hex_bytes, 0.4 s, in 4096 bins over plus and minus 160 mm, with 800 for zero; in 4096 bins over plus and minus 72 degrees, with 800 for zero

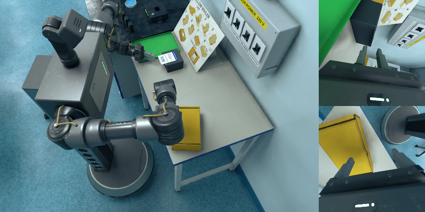R -16 1106 572, 1 100 0, -100 1 5, 110. L -101 1161 1062, 94 11 -32, 11 -99 -2, 28. Base. Camera 2121, -5 86 51, 100 5 0

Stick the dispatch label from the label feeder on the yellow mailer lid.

8008008008008008000018587FA7ED7D2818816BED800800800
